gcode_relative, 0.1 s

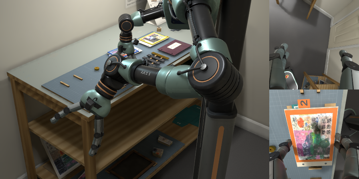R 270 -394 59, 0 2 -100, -78 63 1, 106, tips 0 -65 146, 12 59 147, -12 59 147. L 379 409 283, 55 31 -77, 80 -44 40, 126, tips 0 75 145, 12 -74 147, -12 -74 147. Base. Camera 186 1311 1008, 2 -85 -53, -100 -3 1

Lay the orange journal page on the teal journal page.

T1 G91 G1 X0.1 Y0.0 Z-1.8 A0.0 B0.0 C0.0 S91.5
